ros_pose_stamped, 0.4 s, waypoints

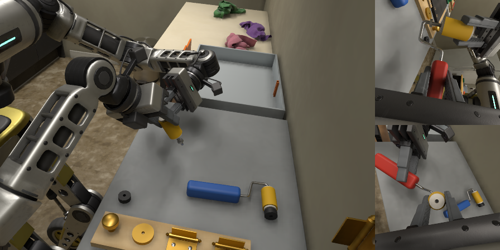R 470 -14 1018, 48 53 -70, 87 -17 46, 29. L 435 65 971, -40 -85 -33, -47 -12 87, 28. Base. Camera 587 -510 1395, -11 79 -60, 98 19 7
right_pose: {position: {x: 0.4702, y: -0.0137, z: 1.0181}, orientation: {x: -0.660, y: -0.643, z: -0.387, w: 0.028}}
right_gripper: {position: 0.0289}
left_pose: {position: {x: 0.4345, y: 0.0648, z: 0.9711}, orientation: {x: 0.748, y: -0.328, z: -0.017, w: 0.577}}
left_gripper: {position: 0.0276}
base: {forward: 0.0000, left: 0.0000, turn_left: 0.000}

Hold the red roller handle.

right_pose: {position: {x: 0.4718, y: -0.0162, z: 1.0154}, orientation: {x: -0.655, y: -0.643, z: -0.392, w: 0.060}}
right_gripper: {position: 0.0011}
left_pose: {position: {x: 0.4347, y: 0.0642, z: 0.9723}, orientation: {x: 0.749, y: -0.324, z: -0.016, w: 0.578}}
left_gripper: {position: 0.0003}
base: {forward: -0.0001, left: 0.0000, turn_left: 0.000}
